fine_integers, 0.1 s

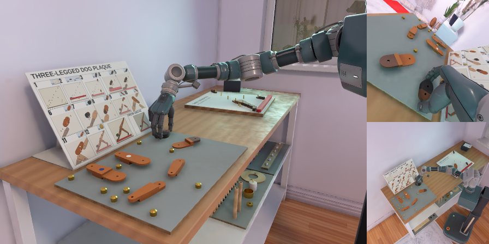R 670 -81 25, 0 0 -100, 36 93 0, 66, tips 15 6 125, 24 87 125, 6 87 126, -10 41 66, -21 40 59. Base. Camera 492 859 368, 11 -95 -31, -99 -11 0
66994,-8086,2464,-5725,-30867,-16,6596,1506,622,12451,2363,8713,12544,621,8723,12572,-978,4066,6632,-2099,3954,5936,0,0,0

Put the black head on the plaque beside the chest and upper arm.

67013,-8135,2447,-5739,-30876,-23,6369,1509,876,12452,2362,8472,12544,619,8481,12573,-982,4066,6583,-2074,3952,5934,-10,-11,1
